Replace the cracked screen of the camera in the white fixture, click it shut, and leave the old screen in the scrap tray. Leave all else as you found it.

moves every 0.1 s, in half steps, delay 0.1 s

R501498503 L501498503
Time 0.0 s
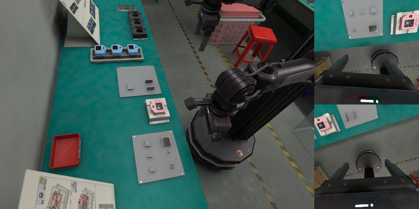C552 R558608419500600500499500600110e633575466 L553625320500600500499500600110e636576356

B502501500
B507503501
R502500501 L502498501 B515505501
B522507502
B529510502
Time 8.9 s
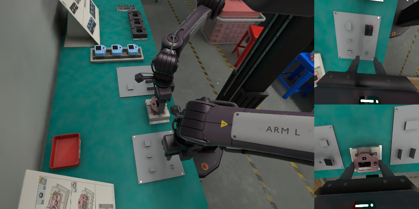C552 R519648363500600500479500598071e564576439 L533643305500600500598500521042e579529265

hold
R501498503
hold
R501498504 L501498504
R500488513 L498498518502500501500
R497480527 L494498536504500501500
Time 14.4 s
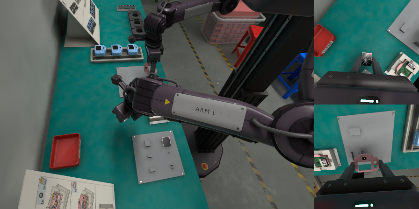C552 R509643409500600500479500598071e584577455 L483643340470593522567504574030e566556285

L432498458504466508500
L432498458504464506500
L430498458504464506500
L432500458504466508500
L432498458502466507500e465504524
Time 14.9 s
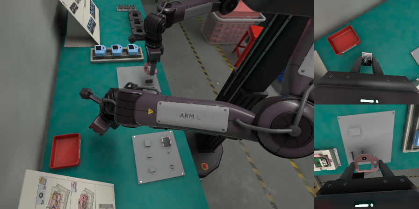C552 R509643409500600500479500598071e584577455 L463643328459590514538503592030e560558290

L432498456503464505500
L432502456504466506500
L437512460504468506500
L448524468503472505500
L463534477501480504500
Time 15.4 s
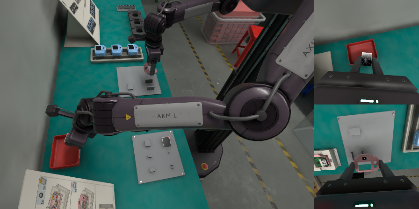C552 R509643409500600500479500598071e584577455 L444645315451587502506501600030e550559298

L482532490499490504500
L498524499
L504512499
hold
hold
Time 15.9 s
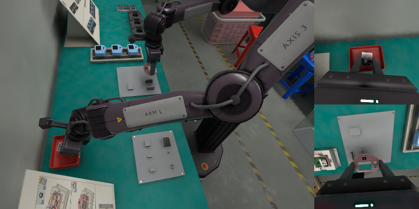C552 R509643410500600500479500598071e584577455 L438652312449586498496500600030e544560305

hold
L511502504
L517508506
L513520504
L504528506
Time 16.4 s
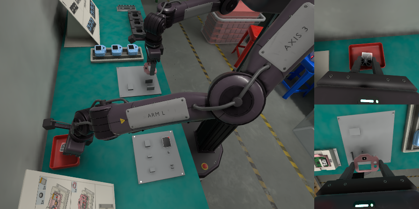C552 R509643409500600500479500598071e584577455 L441655312449586498497500600030e545561305

L494530504
L489526503
L491516501
L497508501500500500510
L500502500500500500509
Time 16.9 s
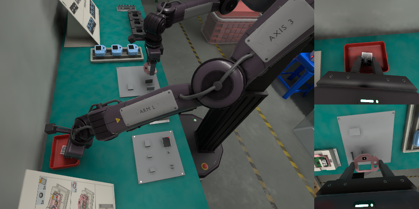C552 R509643410500600500479500598071e584577455 L438662313449586498497500600030e539560312

L502500501
hold
hold
hold
hold
hold
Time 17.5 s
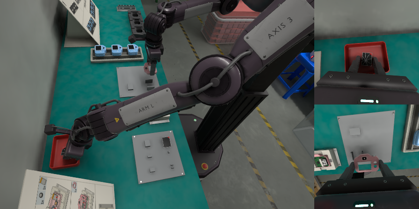C552 R509643409500600500479500598071e584577455 L438662312449586498497500600039e537559314

hold
L501484503500500500503
L503466503
L510446501500502500500
L525434502499508497500
L548436508497520497500e550492432
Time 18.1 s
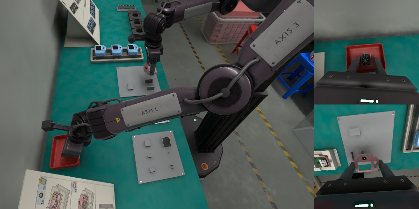C552 R509643410500600500479500598071e584577455 L439654313450586499498500600042e545560304

L568446512497528497500
L578464513496534494500
L578480513496536492500
L578492513496534492500
L578496513496534494500
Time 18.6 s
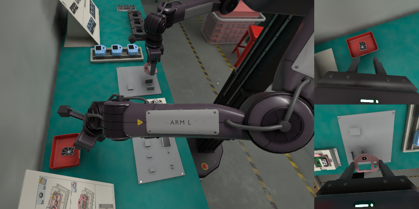C552 R509643409500600500479500598071e584577455 L456643315454589508523504597042e558557290

L580498512496536494500
L580498512496536492500
L580498512496534494500
L580498512496534494500
L580500512496534492500
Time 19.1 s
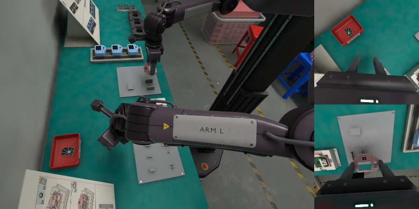C552 R509643409500600500479500598071e584577455 L480643318465592518557506582042e570549278

L578500512496534494500
L578498512496534494500
L580498512496534494500
L580498512496534494500
L580498512496534492500
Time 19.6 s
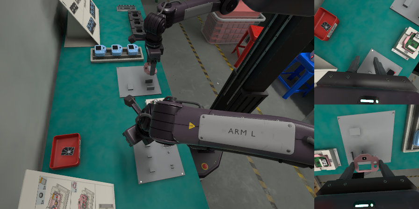C552 R509643409500600500479500598071e584577455 L502643321477594524581505559042e577541271

L579500510494534492500
L579504510494534494500
L579516510496532494500
L573528510497530495500
L552542507497522497500
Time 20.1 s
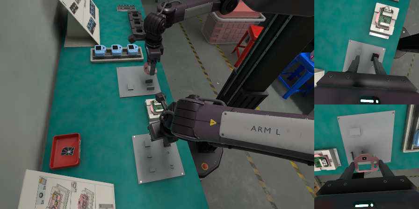C552 R509643409500600500479500598071e584577455 L521644324490596524595502532042e580537269

L528552503499512497500
L511544504
L504528501498502499500
L502512501
hold
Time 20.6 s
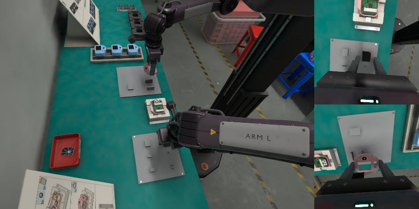C552 R509643409500600500479500598071e584577455 L529656324495597524598500521042e580542272

hold
hold
hold
L501500503
hold
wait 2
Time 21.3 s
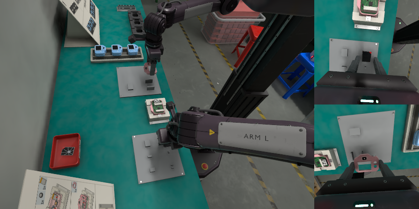C552 R509643409500600500479500598071e584577455 L529656324495597524598500521042e580543272

L501508503502498501500
L501516504
L502520507
L499520508499500502484e491512508
L500514506
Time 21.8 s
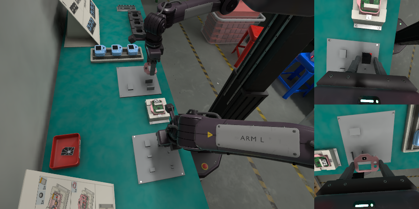C552 R509643409500600500479500598071e584577455 L529660325494597525598500522042e580545273

L499504502500500500500
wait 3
L501500503500500500495
hold
hold
L501486503
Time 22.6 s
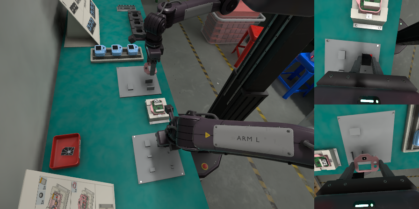C552 R509643409500600500479500598071e584577455 L528662326494597525598500522030e579546274

L496472501497500501500
L477468499490500499500
L459472497485500495500
L441482495479500493500
L431494492475502494500
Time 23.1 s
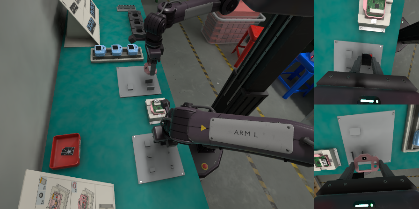C552 R509643409500600500479500598071e584577455 L523656325496598519598500522030e576545274

L441508495477502494500
L459520497482500496500
L481522500
L496516501
L502512501
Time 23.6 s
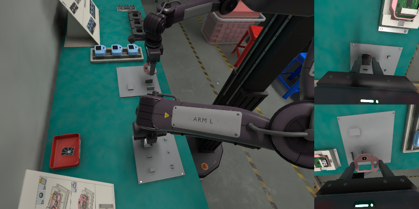C552 R509643410500600500479500598071e584577455 L509659323500600502598499521030e564554283

L502510501498500499512
L501506503
hold
L501502503
hold
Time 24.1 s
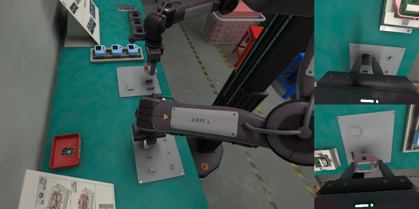C552 R509643409500600500479500598071e584577455 L510661323501600501598499521030e564555284

hold
hold
hold
hold
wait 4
L502498501497502501500
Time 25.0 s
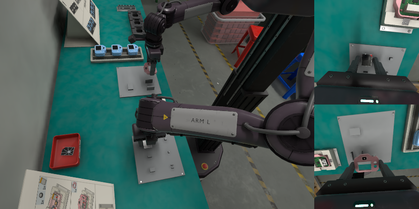C552 R509643409500600500479500598071e584577455 L509661323501600501598499521042e564555284

L502496501
hold
hold
L501498503500500500484
hold
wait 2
